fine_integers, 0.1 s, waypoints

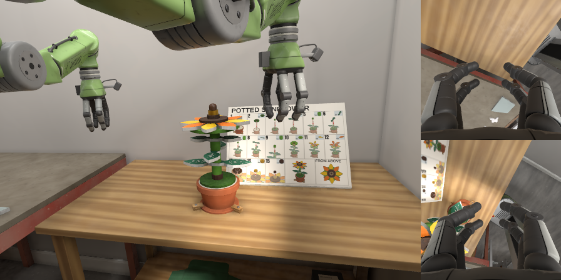R 472 -236 302, 0 1 -100, -76 -64 0, 32, tips 19 -24 147, 18 24 147, -18 24 147, -18 -24 147. L 444 362 259, 0 0 -100, -77 -64 0, 44, tips 19 30 146, 18 -30 147, -18 -30 146, -18 30 146. Base. Camera -102 -366 402, 84 47 -26, 47 -88 -7
47206,-23582,30227,-28431,13221,55,3209,1855,-2411,14679,1842,2398,14685,-1842,2384,14671,-1842,-2364,14669,44376,36208,25876,28447,-13244,-25,4358,1851,2989,14627,1842,-2969,14652,-1842,-3003,14647,-1842,2963,14644,0,0,0

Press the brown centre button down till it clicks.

44783,-35962,27385,-28512,13198,73,3220,1854,-2407,14683,1842,2409,14680,-1842,2417,14680,-1842,-2374,14663,44390,36163,25892,28540,-13108,11,4371,1852,2996,14624,1842,-2955,14628,-1842,-3041,14640,-1842,2933,14632,22,13,8
